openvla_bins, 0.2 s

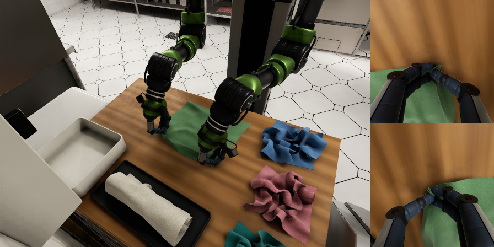R -89 24 796, 9 67 74, 58 -63 51, 0, tips 0 -5 141, 12 7 144, -12 4 144. L 87 116 691, 10 67 73, -82 48 -33, 0, tips 0 6 142, 12 -7 144, -12 -7 144. Base. Camera 600, -7 -69 -72

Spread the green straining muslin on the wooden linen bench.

126 125 120 128 128 128 0 128 128 128 128 128 128 128 128 128 126 124 121 128 128 128 0 128 128 128 128 128 128 128 128 128 128 128 128
